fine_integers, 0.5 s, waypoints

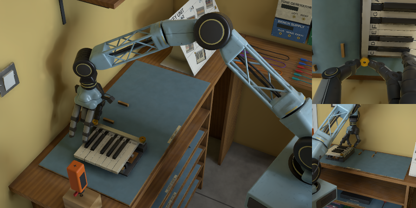R 837 283 80, 0 0 -100, -23 97 0, 16, tips 0 -20 175, 30 105 172, 0 20 177, -30 105 172. Camera -124 1021 1223, 49 -57 -67, -76 -65 0
83731,28325,8022,-3672,31182,38,1649,0,-2003,17512,3034,10458,17188,0,1976,17723,-3034,10506,17155

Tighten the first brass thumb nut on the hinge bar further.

83352,28156,8090,2571,31331,109,199,0,-73,16674,3034,9819,17525,0,-1315,16110,-3034,10212,17264
